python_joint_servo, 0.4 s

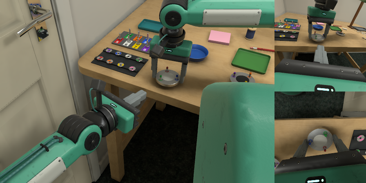R joints 27 105 -26 119 102 -85 98, 397 -523 825, 0 1 -100, 97 23 0, 74. L joints 80 -5 -92 92 91 -9 169, 407 -379 854, -15 -97 -17, -99 15 1, 0. Torso joints 411. Camera 146 62 1339, 39 -63 -68, -85 -52 0
right.servo_j([0.477, 1.824, -0.457, 2.069, 1.789, -1.492, 1.713])
right.gripper.move(0.074)
left.servo_j([1.395, -0.086, -1.609, 1.601, 1.584, -0.152, 2.952])
left.gripper.move(0.000)
torso.move(0.411)

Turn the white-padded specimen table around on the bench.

right.servo_j([0.395, 1.756, -0.350, 2.072, 1.752, -1.530, 2.306])
right.gripper.move(0.064)
left.servo_j([1.395, -0.086, -1.610, 1.602, 1.583, -0.152, 2.953])
